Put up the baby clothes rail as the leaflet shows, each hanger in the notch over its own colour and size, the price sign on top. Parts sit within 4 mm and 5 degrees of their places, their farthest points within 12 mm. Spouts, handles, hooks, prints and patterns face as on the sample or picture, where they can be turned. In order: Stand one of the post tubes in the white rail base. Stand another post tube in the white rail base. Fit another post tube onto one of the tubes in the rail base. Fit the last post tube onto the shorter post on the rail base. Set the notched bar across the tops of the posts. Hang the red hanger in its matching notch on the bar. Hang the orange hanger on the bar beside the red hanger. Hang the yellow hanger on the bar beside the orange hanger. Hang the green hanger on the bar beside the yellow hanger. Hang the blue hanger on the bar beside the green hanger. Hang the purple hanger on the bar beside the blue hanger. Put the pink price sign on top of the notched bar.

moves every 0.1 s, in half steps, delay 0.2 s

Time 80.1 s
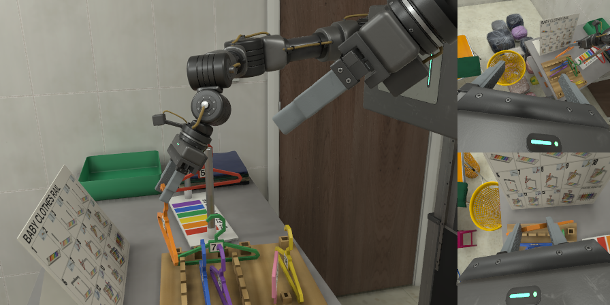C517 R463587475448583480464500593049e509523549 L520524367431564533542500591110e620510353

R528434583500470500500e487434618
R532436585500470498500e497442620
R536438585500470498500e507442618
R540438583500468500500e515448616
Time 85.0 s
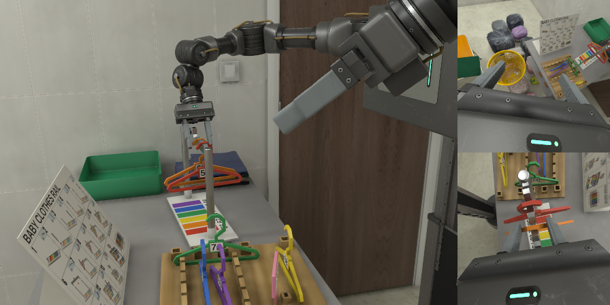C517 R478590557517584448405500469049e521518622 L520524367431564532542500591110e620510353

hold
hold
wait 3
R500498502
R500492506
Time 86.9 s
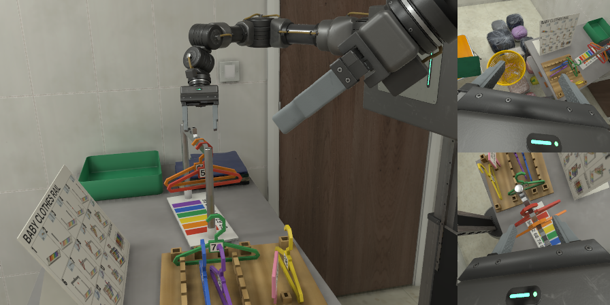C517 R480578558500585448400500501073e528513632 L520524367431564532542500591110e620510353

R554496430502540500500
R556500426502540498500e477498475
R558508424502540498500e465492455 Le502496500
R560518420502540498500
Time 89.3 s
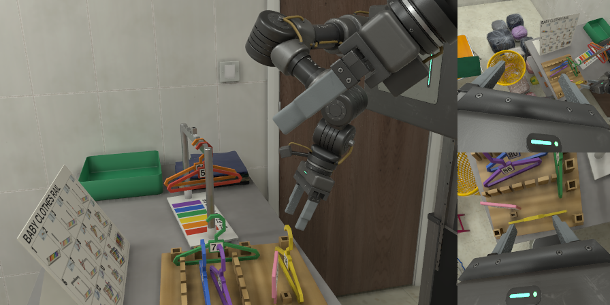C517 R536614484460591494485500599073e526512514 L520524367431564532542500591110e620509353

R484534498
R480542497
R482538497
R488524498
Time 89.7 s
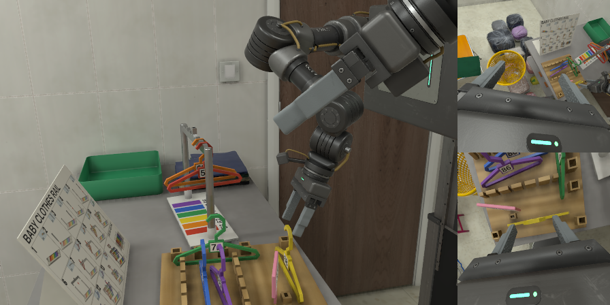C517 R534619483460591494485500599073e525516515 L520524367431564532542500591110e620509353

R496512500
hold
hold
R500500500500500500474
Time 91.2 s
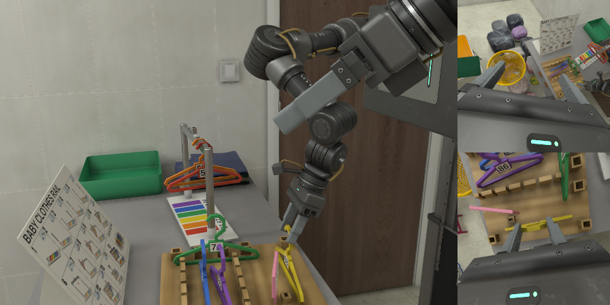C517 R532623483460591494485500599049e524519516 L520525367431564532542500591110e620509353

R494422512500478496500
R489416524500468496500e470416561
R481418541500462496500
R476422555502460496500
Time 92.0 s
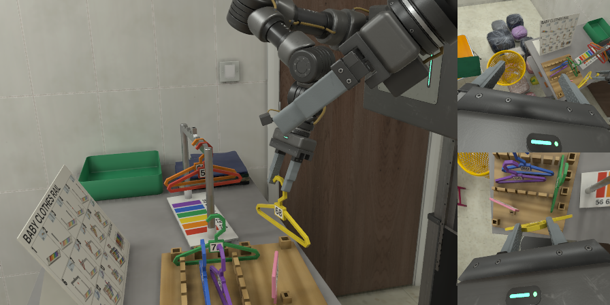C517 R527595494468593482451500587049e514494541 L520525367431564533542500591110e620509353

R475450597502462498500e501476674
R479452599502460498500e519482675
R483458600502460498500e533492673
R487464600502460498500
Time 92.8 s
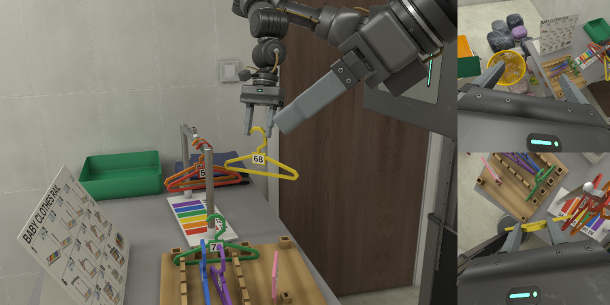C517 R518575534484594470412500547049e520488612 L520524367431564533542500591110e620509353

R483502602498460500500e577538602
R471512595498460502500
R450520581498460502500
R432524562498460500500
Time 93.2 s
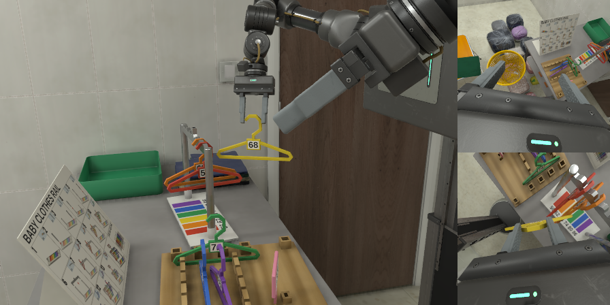C517 R515573558495593465401501516049e540498642 L520524367431564532542500591110e620509353

R417526540498460500500
R411524519498462500500
R422520502496466500500
R438514492496472500500e455492453
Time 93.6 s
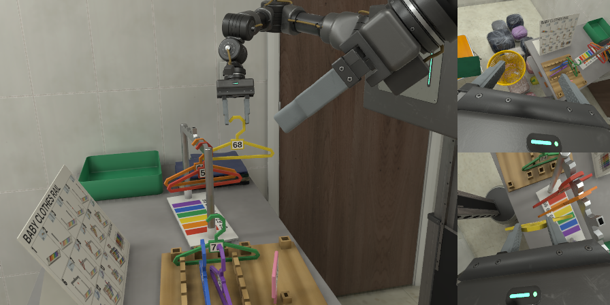C517 R503577570504593463400501491049e540501642 L520524368431564532542500591110e620509353

R460510491496480502500e467492461
R476504493496488502500e481492475
R490502498e492498490
hold
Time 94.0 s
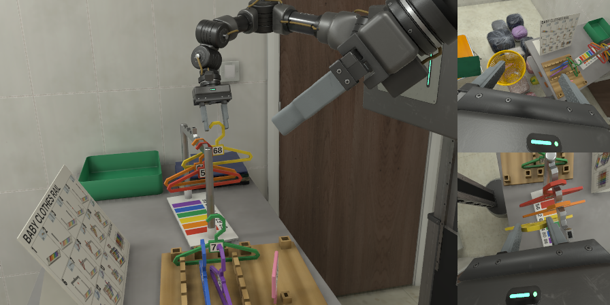C517 R489581569513591461405500470049e530499632 L519525367431564532542500591110e620509353

hold
hold
R492498496
R482498491
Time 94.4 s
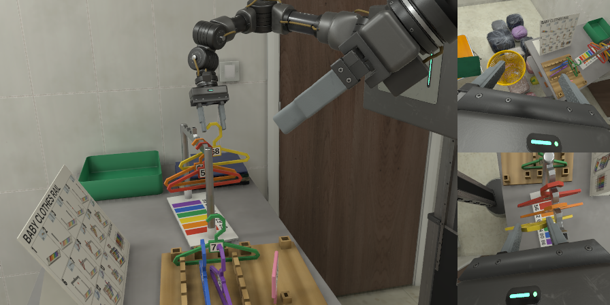C517 R488581569513591461405500469049e529499631 L520524367431564532542500591110e620509353

R470500487502498500500
R462504487
R462512491
R466520497500500502500
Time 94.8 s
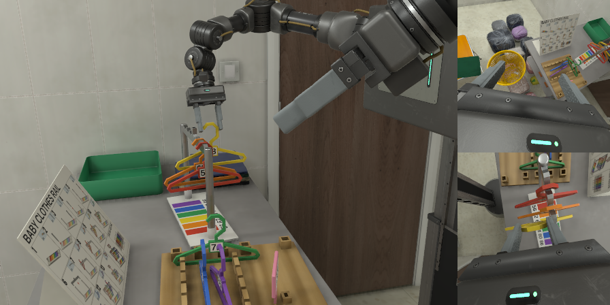C517 R484581567513591461405500468049e525499626 L520524367431564532542500591110e620509353

R472524501
R478524505
R484522504
R490522502
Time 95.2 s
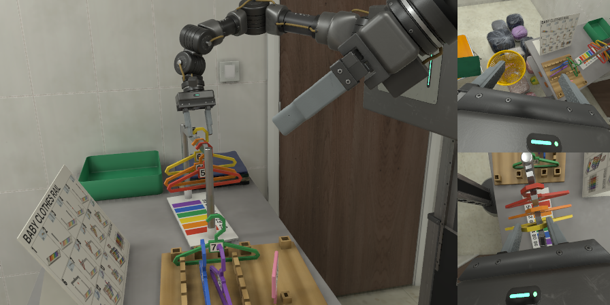C517 R477585567513591462405500468049e522501621 L520525367431564532542500591110e620509353

R496518502
R498514502
hold
hold
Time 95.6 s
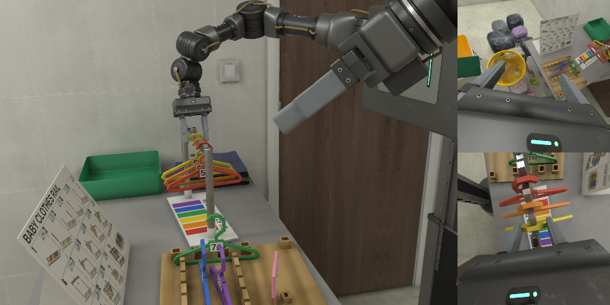C517 R475589567512591462405499468049e521503620 L520525367431564532542500591110e620509353

hold
hold
R500500500500500500525
hold
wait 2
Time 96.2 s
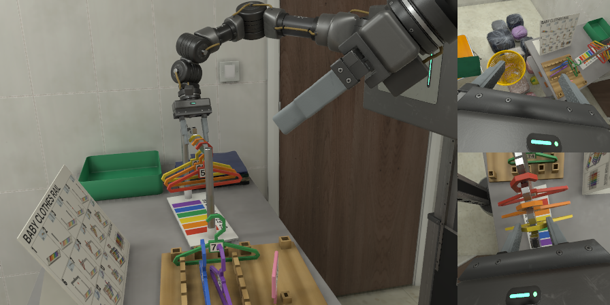C517 R475590567512592462405499468049e521503620 L520524367431564532542500591110e620509353

hold
hold
hold
hold
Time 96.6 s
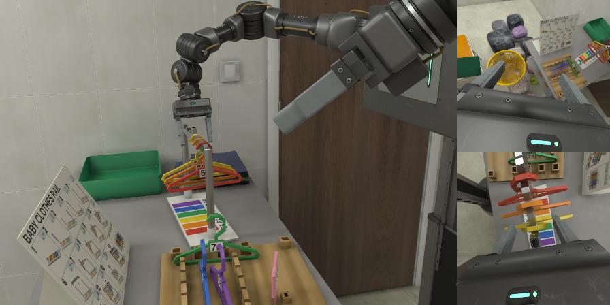C517 R475590567512592462405499468074e520503620 L520524367431564532542500591110e620509353

R500490504
R498480508
R496462516
R495452522500500500460
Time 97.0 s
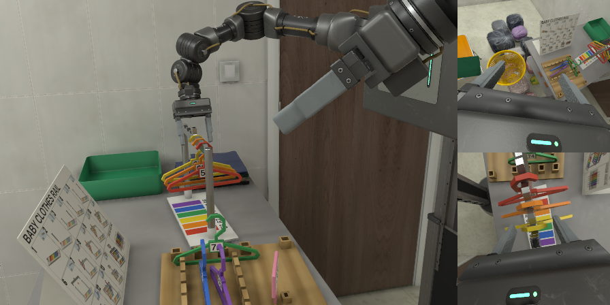C517 R475589567512592462405499468074e521503620 L520525367431564532542500591110e620509353

R493452520498506500460
R496464514498514498460
R498470508498524498464
R500472502498530498500
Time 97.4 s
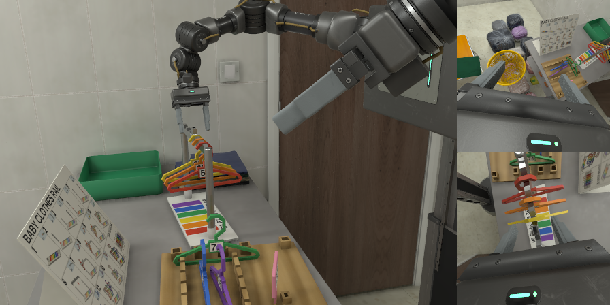C517 R474580571511591460404499471054e523498623 L520524367431564532542500591110e620509353

R504476494496534500500
R510480488496536500500
R517486480496538500500
R523492471496538500500
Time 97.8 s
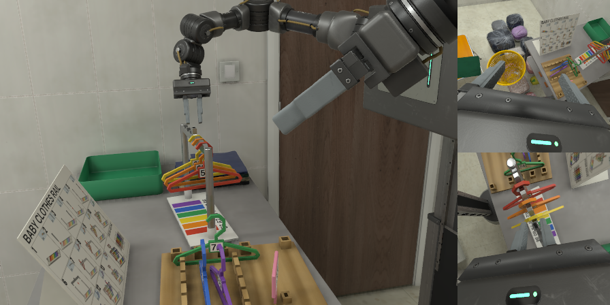C517 R474575571504590458401500489025e527498628 L520525367431564532542500591110e620509353

R529500461496538500500
R535504451496538500500
R542510443496536500500e508504510
R546514437496536502500
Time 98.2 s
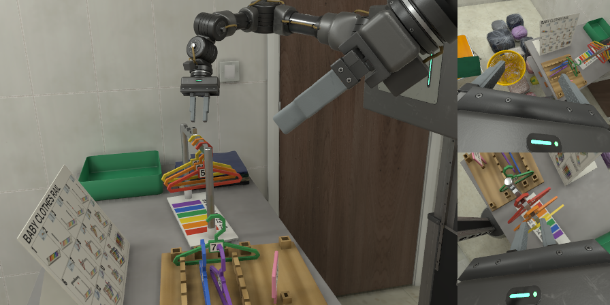C517 R478573566492589456401500517025e532501635 L520524367431564532542500591110e620509353

R548516433498538502500
R548514431498538500500
R546514431496538500500
R542518433496538500500
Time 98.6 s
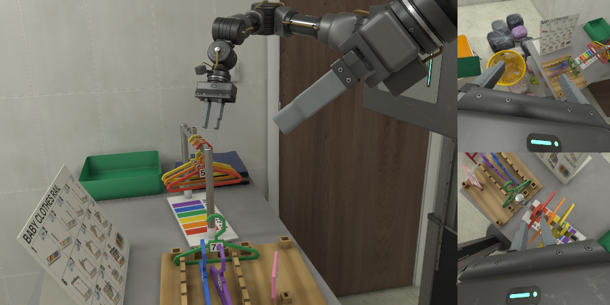C517 R487576553480588458409499542025e532502635 L520524367431564532542500591110e620509353

R538526433498538500500
R530532435498538502500e441494402
R524544435498538502500e439498386
R518552432498536502500e442506370
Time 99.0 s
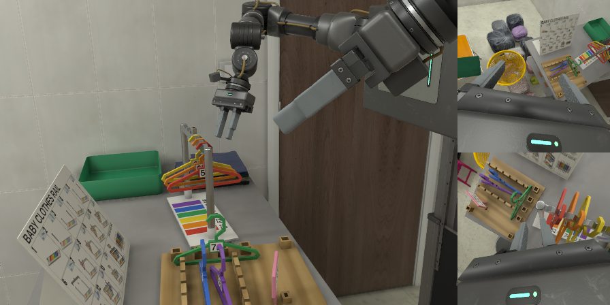C517 R496580539468587463424500565025e523502623 L520524367431564532542500591110e620509353

R514562432498536502500
R508564436498538502500
R504566438498538502500
R502566440498538504500
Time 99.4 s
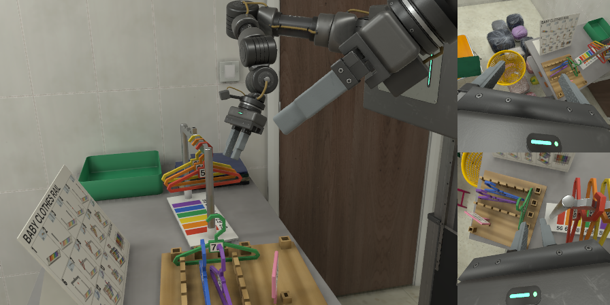C517 R500590525458587472444500583025e511503597 L520525367431564532542500591110e620509353

R500564442498538504500
R498560446500538504500
R495552456500532504500
R495542466500526504500e512532418
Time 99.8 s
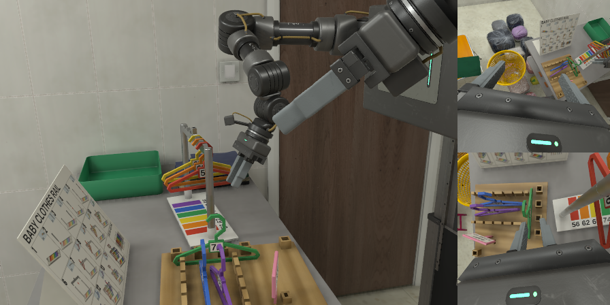C517 R501604512451585483468500595025e506512567 L520524367431564532542500591110e620509353

R497530478498518502500e510516446
R498518486500510502500e509506460
R500508496500506500500e505496478
R500500498500502500500e500496492
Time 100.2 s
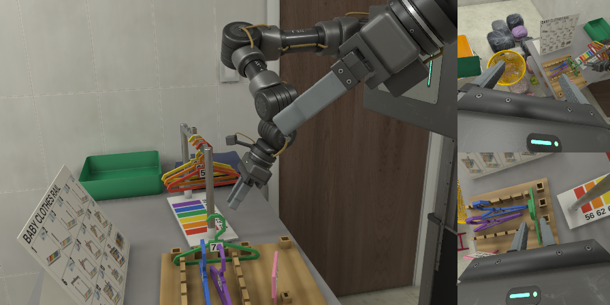C517 R500614504446584493488500599025e509519548 L520525367431564532542500591110e620509353

hold
hold
R498508502
R494520502
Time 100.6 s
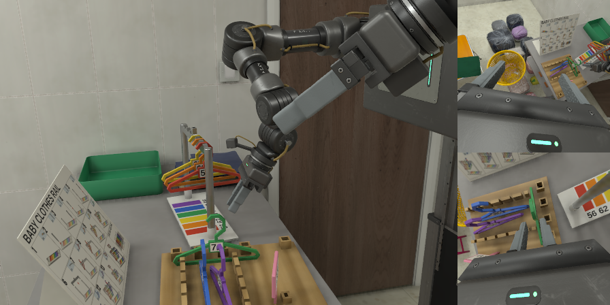C517 R500615503446584494489500599025e510518547 L520525367431564532542500591110e620509353

R490538502
R486552500
R484560500
R480556499
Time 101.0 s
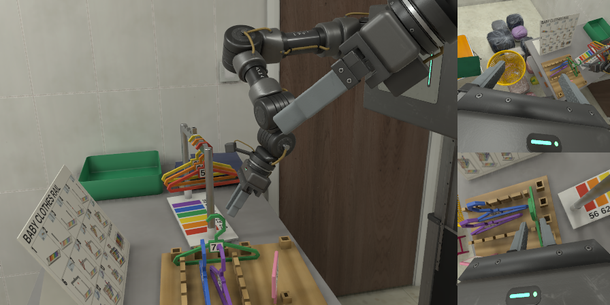C517 R498618503446584494489500599025e510522547 L520524367431564532542500591110e620509353

R482540499
R486524500
R494510500
hold
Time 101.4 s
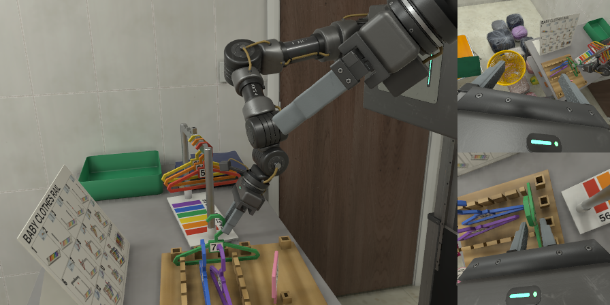C517 R495630503446584495489500599025e510530549 L520525367431564532542500591110e620509353

hold
R500500500500500500482
hold
hold
hold
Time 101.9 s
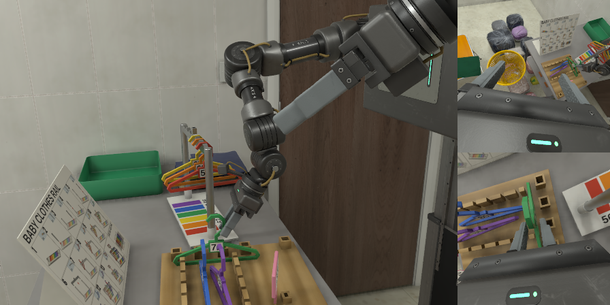C517 R494631503446584494489500599025e510531549 L520524367431564532542500591110e620509353

hold
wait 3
R500488500
R500474500
R500452500e496458496
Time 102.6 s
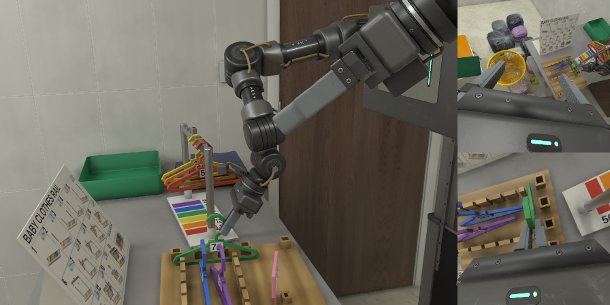C517 R494631503446584494489500599008e510531549 L520525367431564532542500591110e620509353

R502434502
R502410504
R502396506500502498500
R502388510e500406514
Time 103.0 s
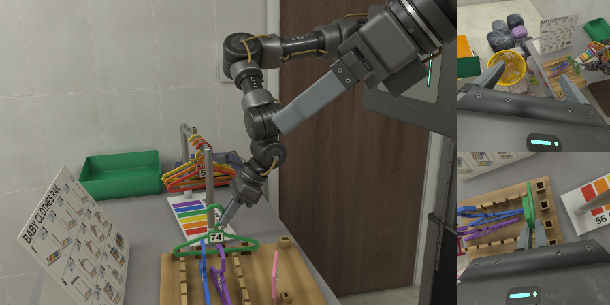C517 R494622503446584494489500599008e509524549 L520525367431564532542500591110e620509353

R501386518500500498500e508384514
R501388526e511384526
R503390532500498498500e515396540
R505394540e521394551
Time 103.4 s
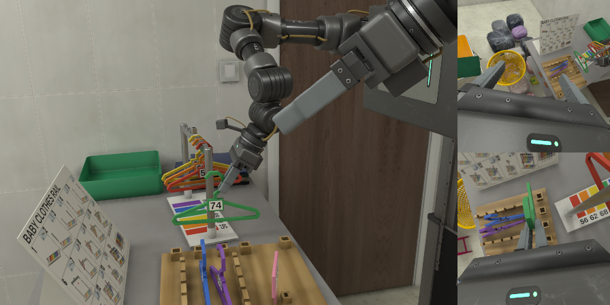C517 R494600505447585494490500599008e509504552 L520525367431564532542500591110e620509353

R505398548500496498500e530392559
R506402558502496498500e530406577
R510408568502496496500e531422595
R512418578500496496500e533440609
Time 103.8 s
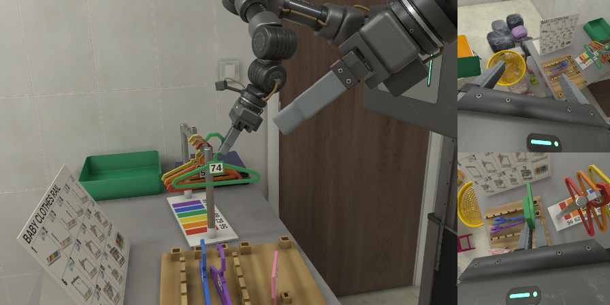C517 R495578513448585493488501599008e513482562 L520525367431564533542500591110e620509353

R514426586500496494500e539450619
R515438596502498492500e543464623
R517448601502500490500e546478625
R521460605502502488500e550492627
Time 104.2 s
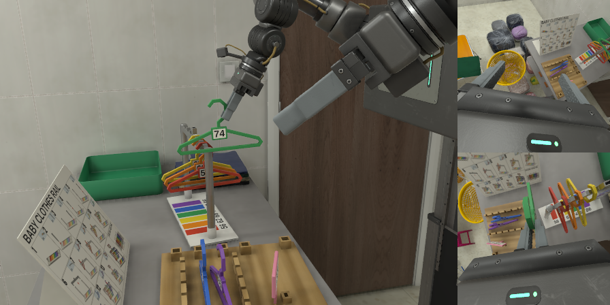C517 R497560529451587492485500599008e520468584 L520525367431564533542499591110e620509353

R525472609502502484500e554504628
R527484611502502484500e557518622
R529494611502502484500e557532616
R527510609502500484500e555546610
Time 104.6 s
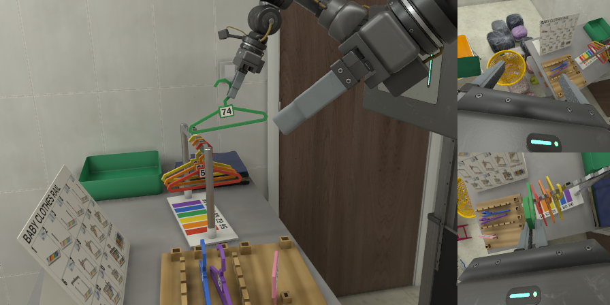C517 R502551550458591493485500599008e531466611 L520524367431564533542499591110e620509353

R523526605502498486500
R514554588502496492500
R500578572502494500500
R484594554500494508500
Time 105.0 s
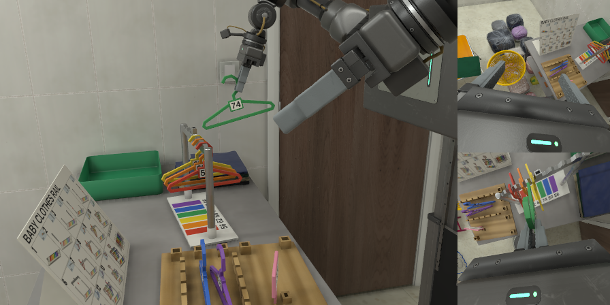C517 R508554575469595494485501599008e544479638 L520524367431564533542500591110e620509353

R471600537498494514500
R455598519495490518500
R444590506495488522500e507586526
R436568496495488524500e504570516
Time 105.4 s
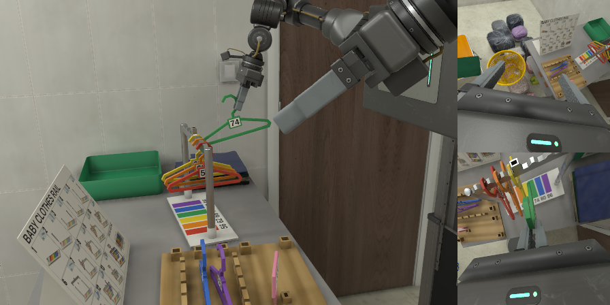C517 R505571585465593492480501598008e546494646 L520524367431564532542500591110e620509353

R438546490495488522500e508544512
R450522489495490518500
R466510489496494512500
R482500491
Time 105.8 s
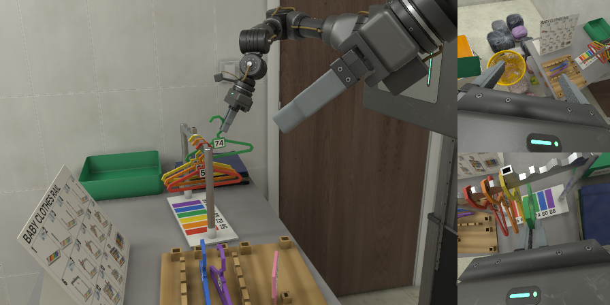C517 R493586585452587486472500596008e547507649 L520524367431564532542500591110e620509353

R494500496498498502500
hold
hold
R490498496
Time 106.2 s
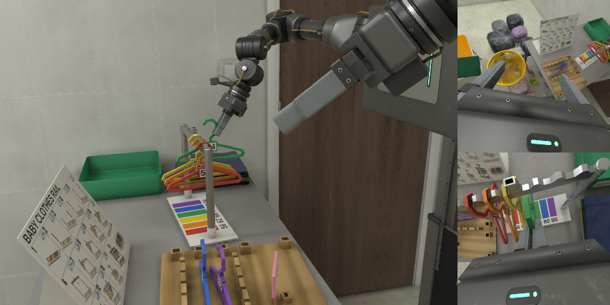C517 R488588584449584483469500595008e547509650 L520524367431564532542500591110e620509353

R480498493
R470498489502500500500
R462502489
R462510489
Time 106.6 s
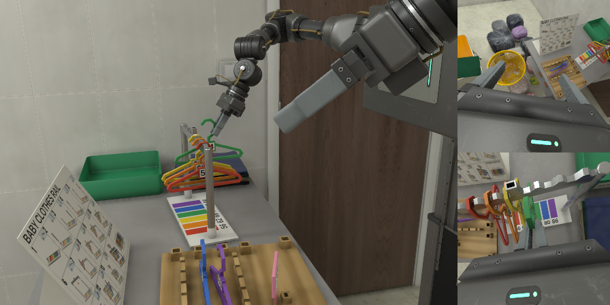C517 R486588583449584482469501595008e546509649 L520524367431564532542500591110e620509353

R466518489
R472522491
R480526493
R488524496
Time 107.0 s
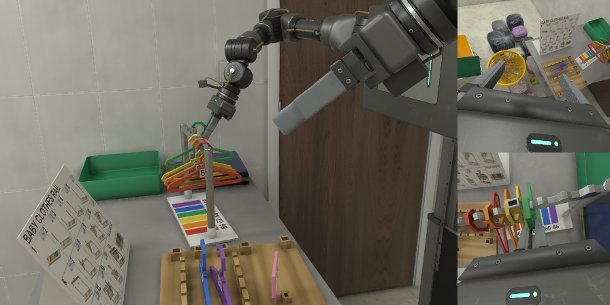C517 R478590580449584483469500595008e539509643 L520525367431564532542500591110e620509353

R492522498
R496518500
R498512500
R500506500e496494496
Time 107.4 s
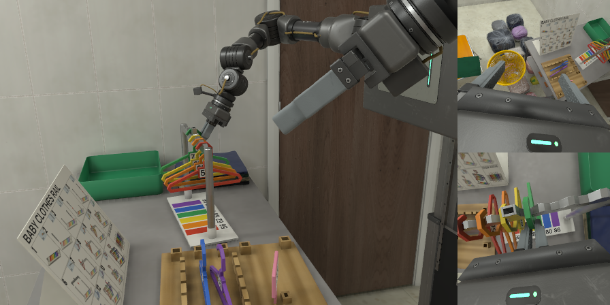C517 R475596579449584483469500595008e537511642 L520524367431564532542500591110e620509353

Re498496498
hold
R502500500
R502498500500500500518
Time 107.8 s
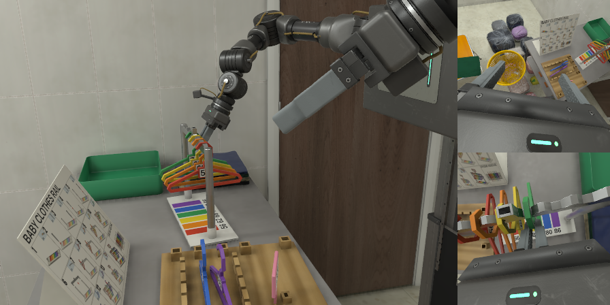C517 R475597579449584483469500595008e537511641 L520524367431564532542500591110e620509353

hold
R500500500
hold
R500500500
